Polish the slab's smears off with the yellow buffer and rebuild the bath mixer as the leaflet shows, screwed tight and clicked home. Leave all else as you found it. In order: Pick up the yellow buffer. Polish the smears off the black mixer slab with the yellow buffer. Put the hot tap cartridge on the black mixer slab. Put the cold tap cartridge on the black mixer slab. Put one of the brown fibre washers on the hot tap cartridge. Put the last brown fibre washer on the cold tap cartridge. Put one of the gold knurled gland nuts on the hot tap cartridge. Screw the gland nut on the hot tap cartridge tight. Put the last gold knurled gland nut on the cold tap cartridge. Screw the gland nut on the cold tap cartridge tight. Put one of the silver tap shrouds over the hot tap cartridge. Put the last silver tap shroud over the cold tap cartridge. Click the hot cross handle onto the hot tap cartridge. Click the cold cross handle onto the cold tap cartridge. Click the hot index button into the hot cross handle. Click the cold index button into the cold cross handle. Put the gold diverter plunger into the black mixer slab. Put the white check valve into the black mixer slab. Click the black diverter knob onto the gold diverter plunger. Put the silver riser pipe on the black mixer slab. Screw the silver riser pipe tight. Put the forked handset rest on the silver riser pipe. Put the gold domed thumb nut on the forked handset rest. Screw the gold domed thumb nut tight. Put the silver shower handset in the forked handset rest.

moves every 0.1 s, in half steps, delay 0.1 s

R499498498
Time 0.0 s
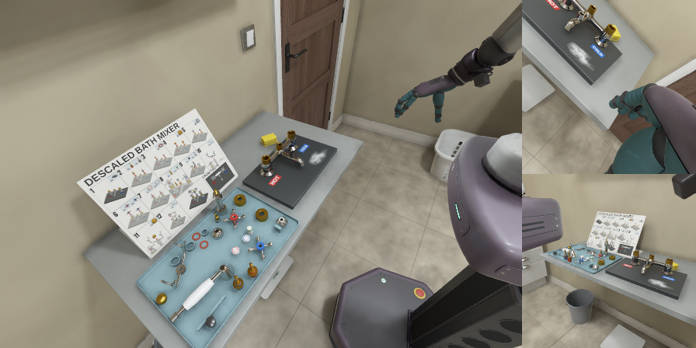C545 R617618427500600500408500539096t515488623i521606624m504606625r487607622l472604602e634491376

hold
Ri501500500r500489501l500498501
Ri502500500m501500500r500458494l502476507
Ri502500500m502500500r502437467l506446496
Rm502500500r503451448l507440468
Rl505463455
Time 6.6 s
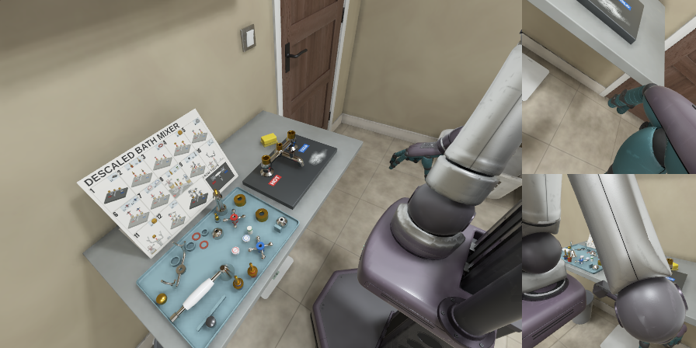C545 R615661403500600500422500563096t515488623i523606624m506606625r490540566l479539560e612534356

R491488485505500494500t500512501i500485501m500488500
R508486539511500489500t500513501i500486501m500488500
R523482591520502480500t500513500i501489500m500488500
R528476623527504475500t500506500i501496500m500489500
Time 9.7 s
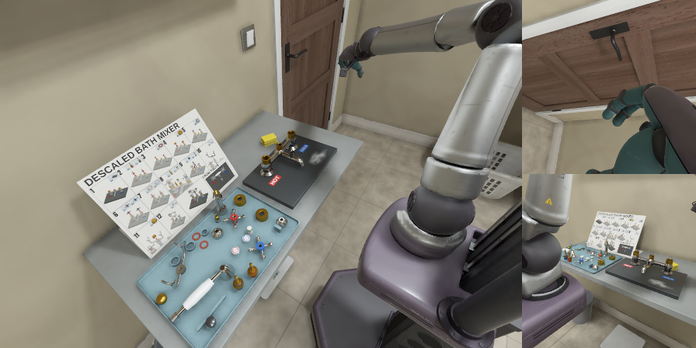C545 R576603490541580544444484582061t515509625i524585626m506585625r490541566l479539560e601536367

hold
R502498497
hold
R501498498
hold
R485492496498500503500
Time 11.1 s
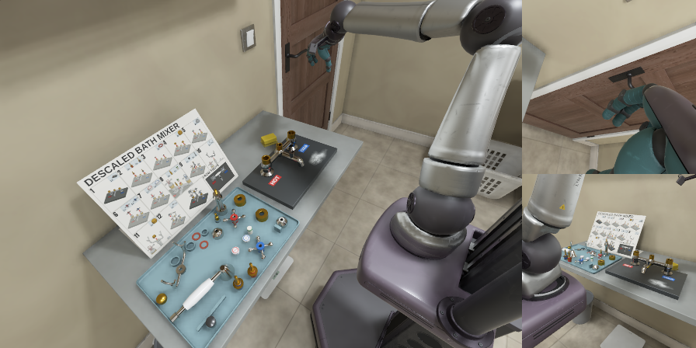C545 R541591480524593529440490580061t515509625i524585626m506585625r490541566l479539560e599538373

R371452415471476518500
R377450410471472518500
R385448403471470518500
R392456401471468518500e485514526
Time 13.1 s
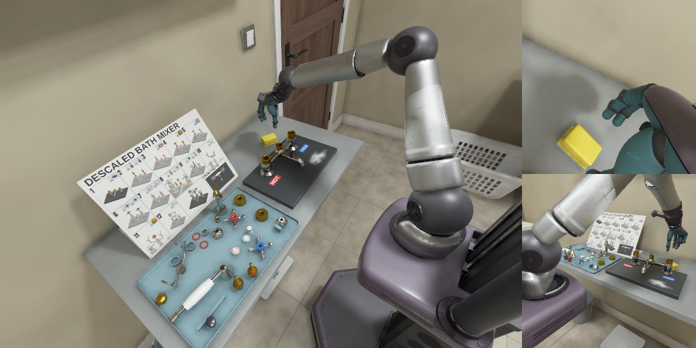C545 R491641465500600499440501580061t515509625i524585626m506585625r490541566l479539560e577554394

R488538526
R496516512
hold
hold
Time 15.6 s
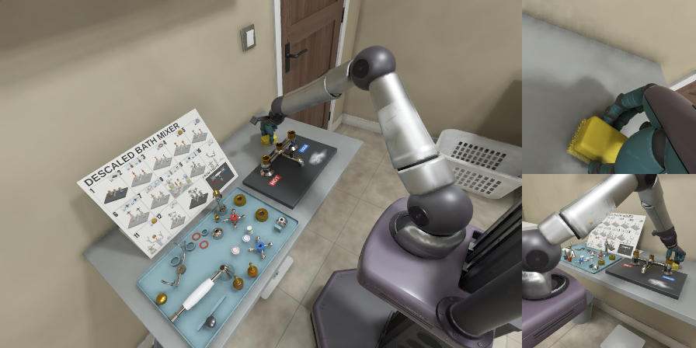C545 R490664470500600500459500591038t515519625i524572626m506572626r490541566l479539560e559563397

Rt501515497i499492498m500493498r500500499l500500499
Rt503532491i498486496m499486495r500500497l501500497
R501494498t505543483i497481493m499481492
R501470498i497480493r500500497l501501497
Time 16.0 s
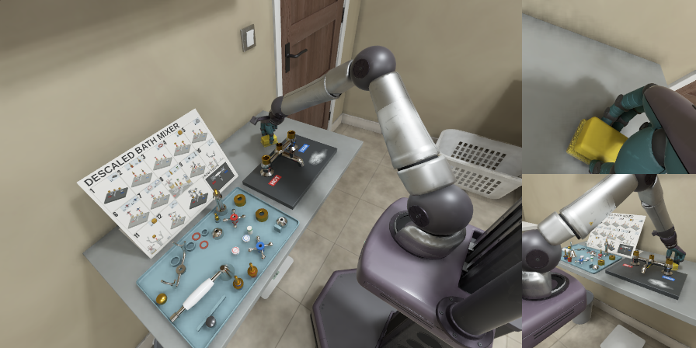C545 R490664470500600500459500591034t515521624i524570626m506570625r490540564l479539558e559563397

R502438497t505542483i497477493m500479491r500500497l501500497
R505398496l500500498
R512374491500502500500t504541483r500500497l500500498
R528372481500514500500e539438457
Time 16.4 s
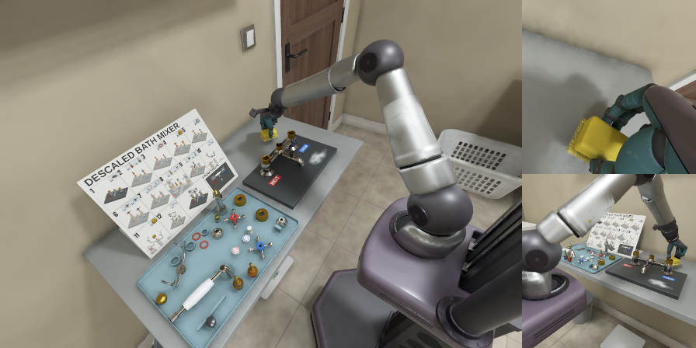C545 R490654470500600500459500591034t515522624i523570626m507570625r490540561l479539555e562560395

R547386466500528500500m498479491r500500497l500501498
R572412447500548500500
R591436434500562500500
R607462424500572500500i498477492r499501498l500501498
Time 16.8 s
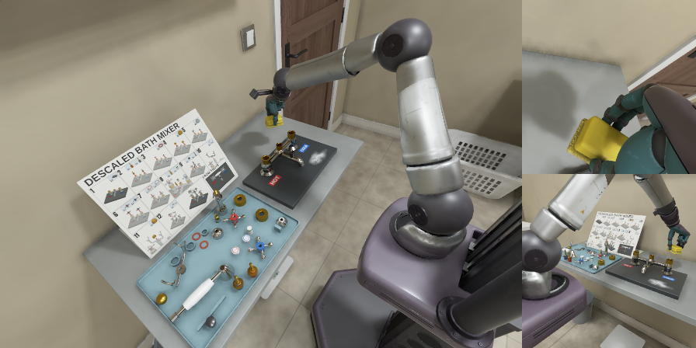C545 R499635464500600500476500597034t515522624i523570626m506570625r491540558l479540553e568548385

R614482419500576500500e507446409
R618504417500578500500e508460425
R618522420498578499500r500502499
R613540423498578499500
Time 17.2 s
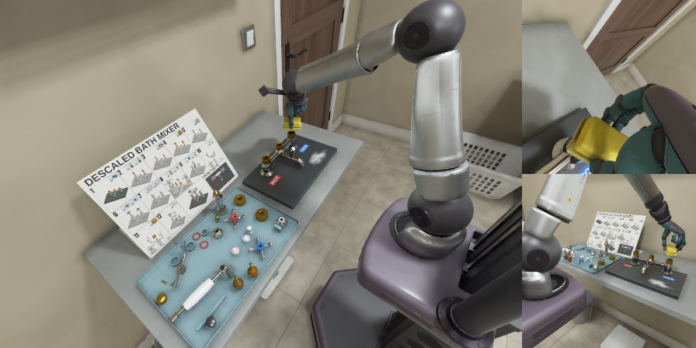C545 R517633450499600501519500598034t515522624i524570626m506570625r490541556l478541551e569537369

R601552432498574499500
R577572446498554499500
R554586463500530497500
R532590479500512497500
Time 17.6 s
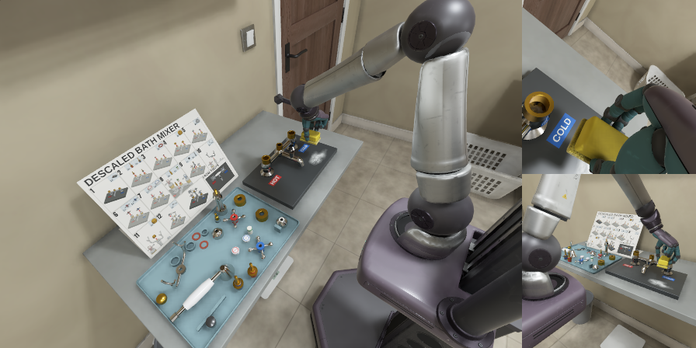C545 R533642439499600500555500584034t515522624i524570626m506570625r490543556l478541551e568535363

R514578488
R506550495
hold
hold
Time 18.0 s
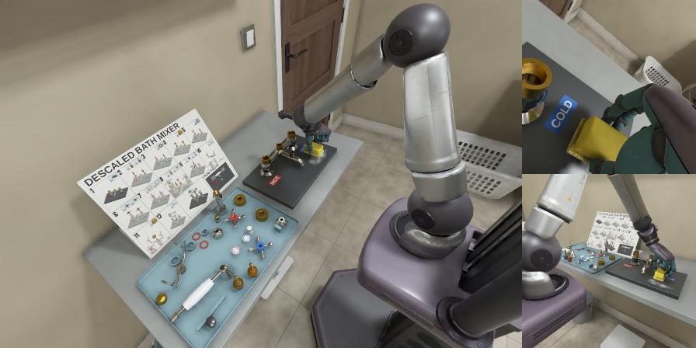C545 R536654438501600500557500582034t515522624i524570626m506570625r490543556l478541551e563538368

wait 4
R502498501
hold
hold
R500500500
hold
hold
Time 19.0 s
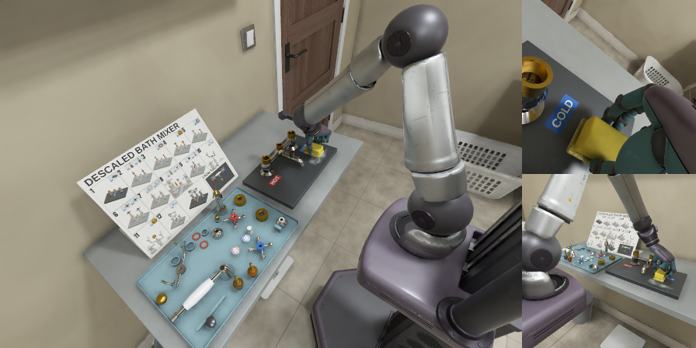C545 R536655438501600500557500582034t515522624i524570626m506570625r490543556l478541551e563539368

hold
R507508498
R514518495e503504510
R515524494
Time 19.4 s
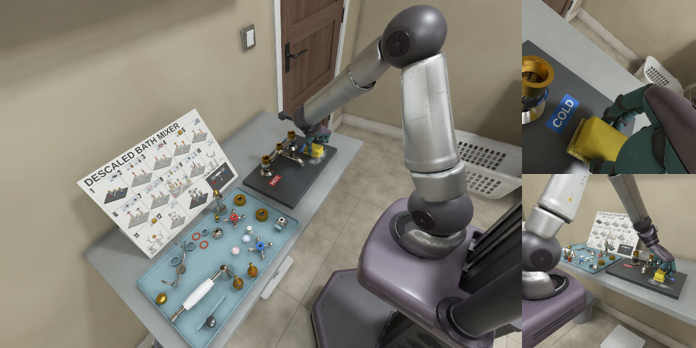C545 R536656438501600500557500582034t515522624i524570626m506570625r490543556l478541551e562539368

R514522495
R508518496
R509512502
R517506521
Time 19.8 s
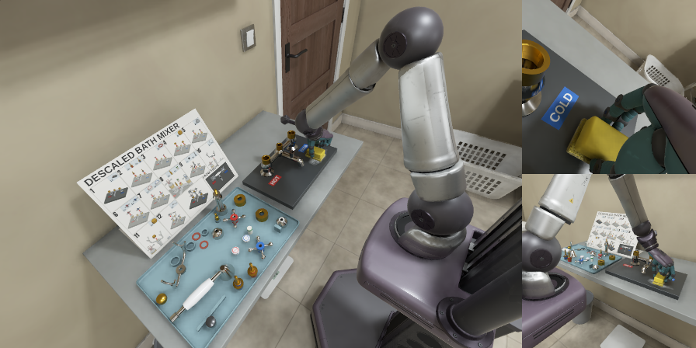C545 R538659437501600500557500582034t515522624i524570626m506570625r490543556l478541551e562540370

R531502542
R544502557
R549502558
R550502534
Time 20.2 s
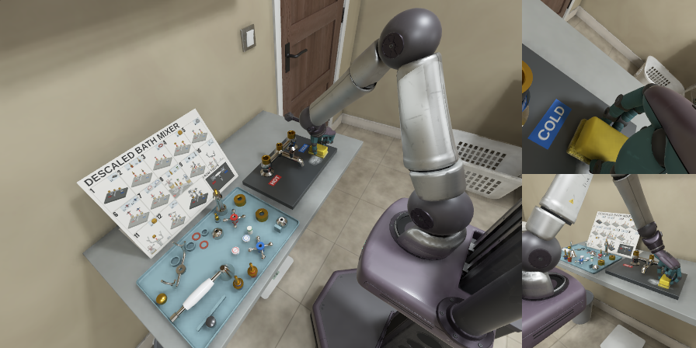C545 R542660444500600500557500582034t515521624i524569625m506570625r490543556l478541551e563541373

R546502500
R520502468
R492502445
R469502435500500500500e492490478
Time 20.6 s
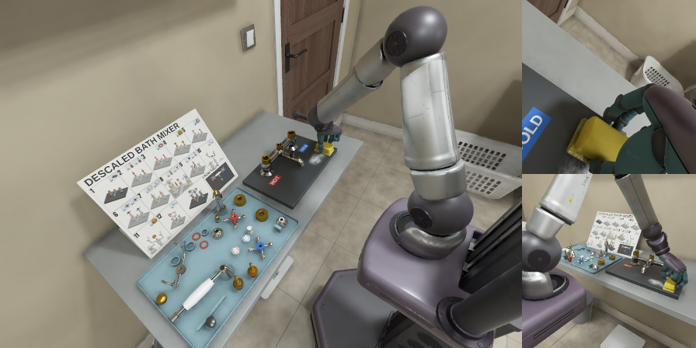C545 R548660444500600500557500582034t515521624i524570625m506570625r490543556l478541551e565540373

R457502431
R454502432
R456502433
R462502445t506542483m499480492
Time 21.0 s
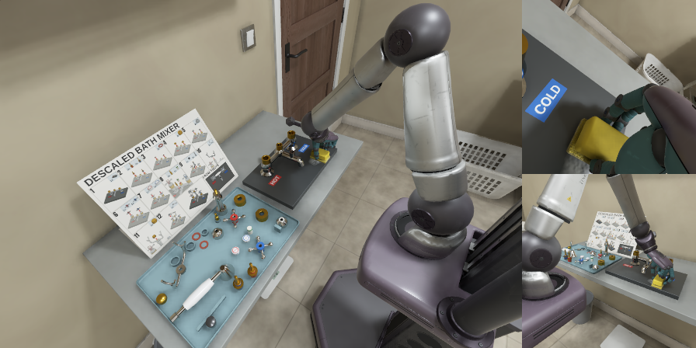C545 R541660433500600500557500582034t515521624i524569625m506570625r490543556l478541551e563538369

R468502463
R477502500
R485502532
R506502555
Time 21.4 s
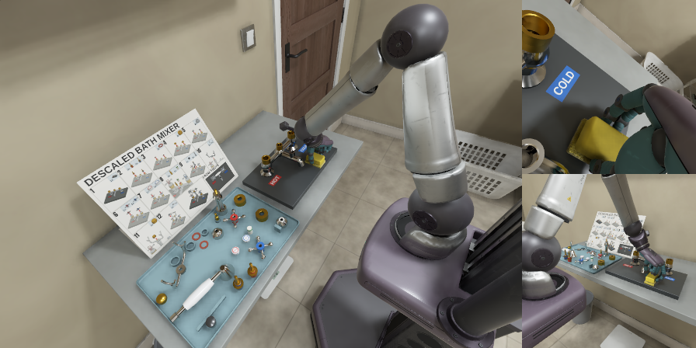C545 R536660429500600500557500582034t515521624i524569625m506570625r490543556l478541551e561538366

R525502565
R541502567
R548502565e519512530
R552502566
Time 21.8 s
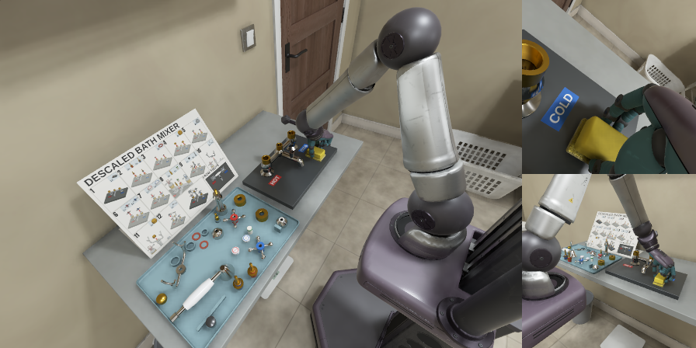C545 R539660439500600500557500582034t516521624i524569625m506569625r490543556l478541551e561540371

R554502557
R546502523
R532502485
R507502455
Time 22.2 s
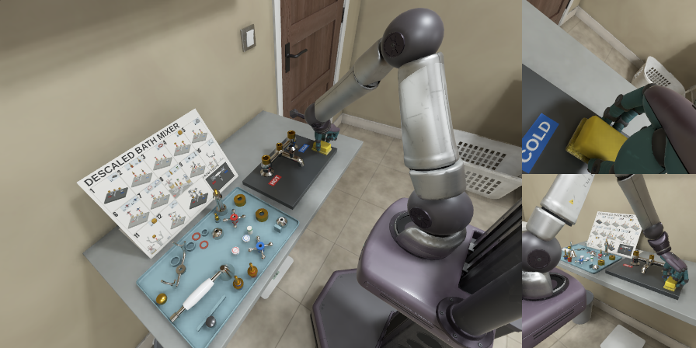C545 R546660447500600500557500582034t517521624i524570625m506569625r490543556l478541551e565541374

R484502439t502542482
R464502432
R456502430
R453502430
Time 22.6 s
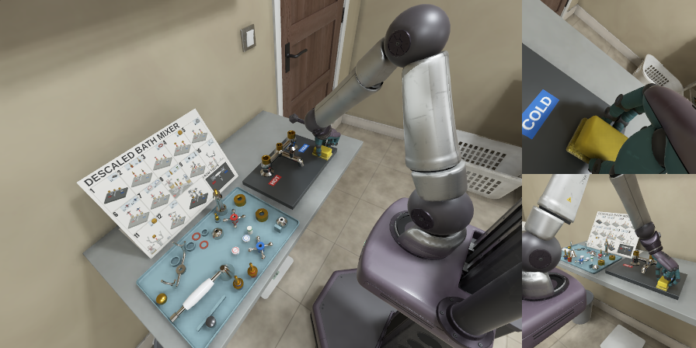C545 R544660438500600500557500582034t516521624i524570625m506570625r490543556l478541551e564539370

R455502434e488494483
R464502455
R473502482
R486502515
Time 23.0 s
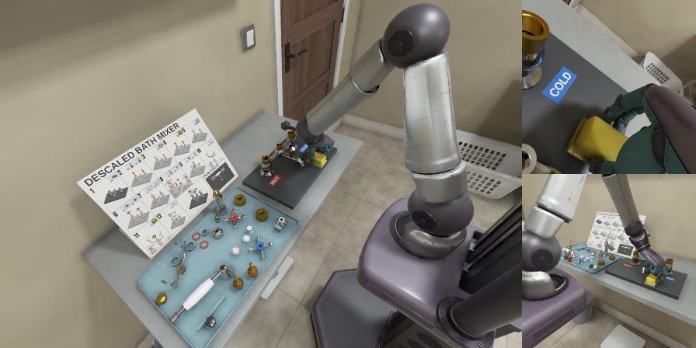C545 R537660429500600500557499582034t516521624i524570625m506570625r490543556l478541551e562538367

R497502540
R513502558
R531502567
R544502567
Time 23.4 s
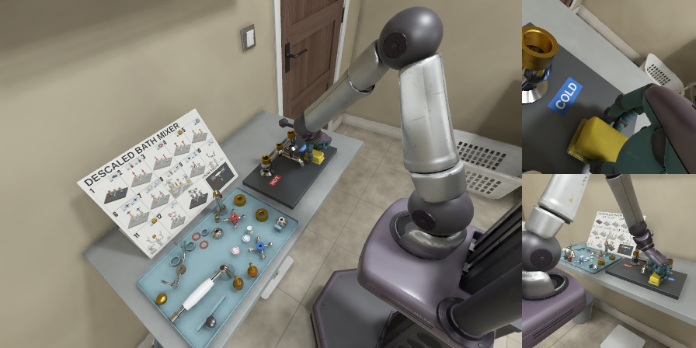C545 R536660435500600500557500582034t515521624i524569625m506569625r490543556l478541551e561539369

R550502566
R554502557
R556502546
R543502510
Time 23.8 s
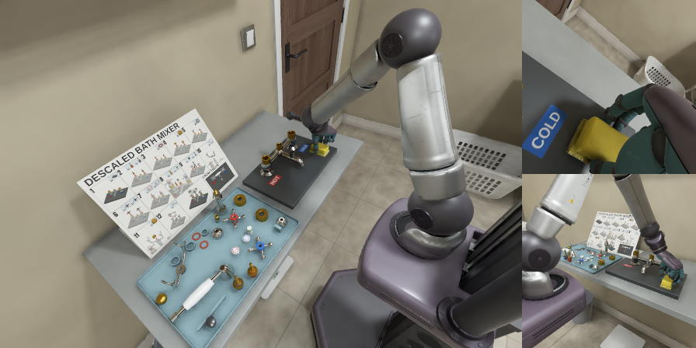C545 R544660445500600500557500582034t515521624i524569625m506569625r490543556l478541551e563541373

R523502477
R507502468e507492488
R501502476
hold
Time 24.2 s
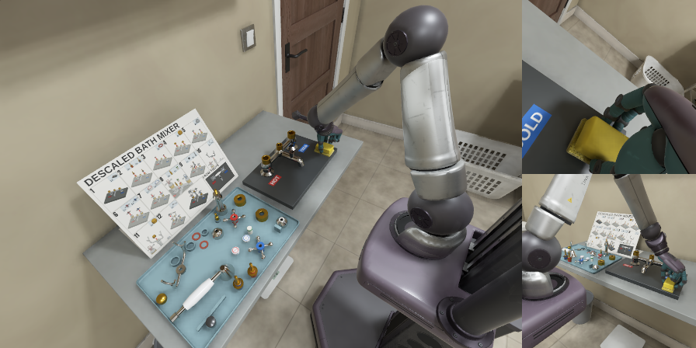C545 R548660444500600500557500582034t515521624i524569625m506570625r490543556l478541551e565540372

hold
hold
R487502475
R471502452
R459502435
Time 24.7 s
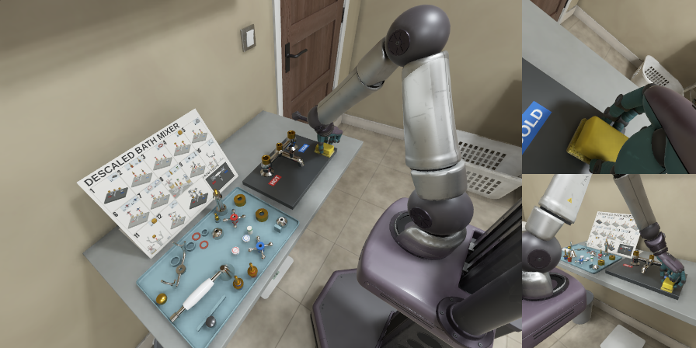C545 R547660443500600500557500582034t515521624i524569625m506570625r490543556l478541551e566540372

R454502432
R454502432
R455502437
R464502465
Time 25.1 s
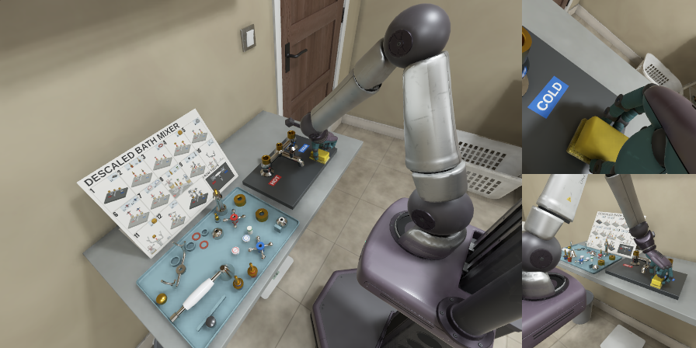C545 R540660432500600500557500582034t515521624i524569625m506570625r490543556l478541551e563538367

R476502499
R493502532
R506502551
R523502561
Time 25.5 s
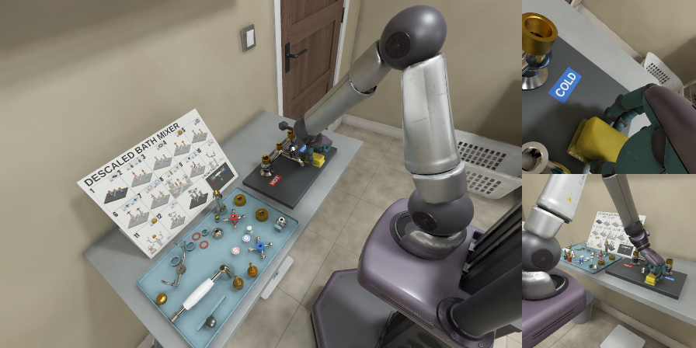C545 R535660430500600500557500582034t514521624i524569625m506570625r490543556l478541551e561539367

R537502567e515512532
R545502566
R551502565
R555502550
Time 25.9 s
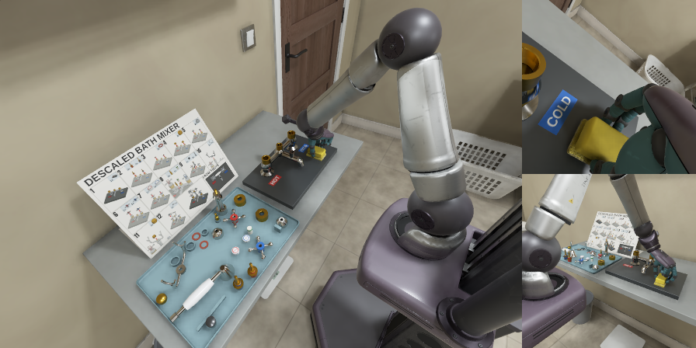C545 R540660440500600500557500582034t515521624i524569625m506569625r490543556l478541551e563541372

R555502530
R536502495
R508502463
R481502442
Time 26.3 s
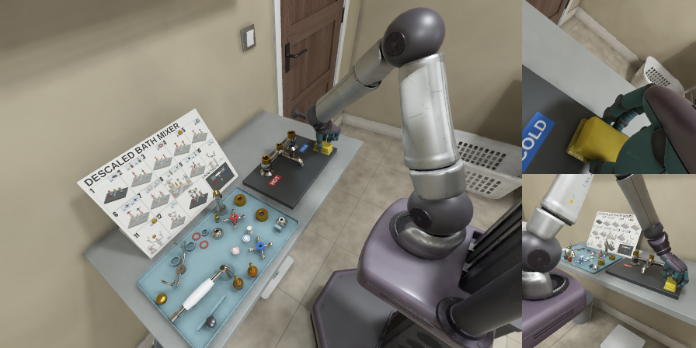C545 R547660446500600500557500582034t515521624i524569625m506569625r490543556l478541551e565541374

R464502432
R457502429
R454502429e488492480
R453502430
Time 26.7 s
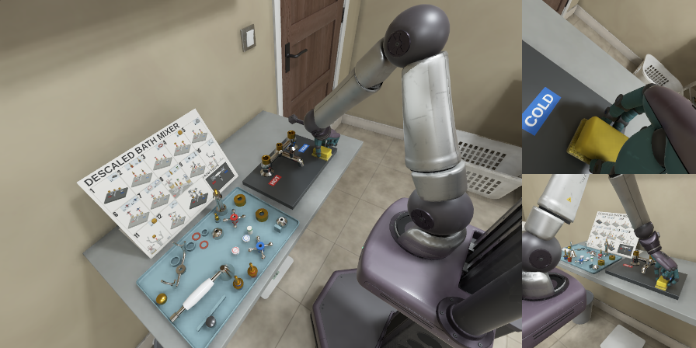C545 R543660437500600500557500582034t515521624i524569625m506570625r490543556l478541551e563539369

R457502439
R466502476
R478502516
R499502547
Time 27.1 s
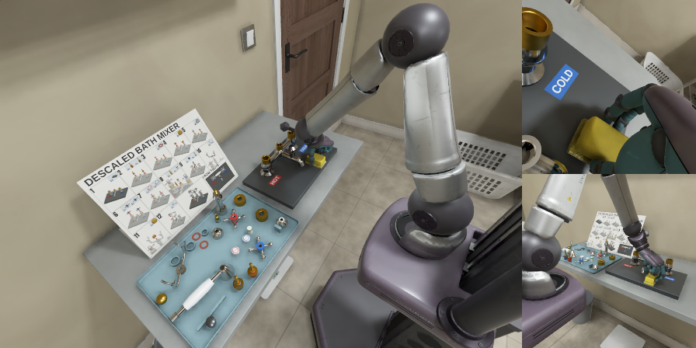C545 R536660427500600500557499582034t515521624i524569625m506570625r490543556l478541551e561538366

R516502558
R521502544
hold
hold
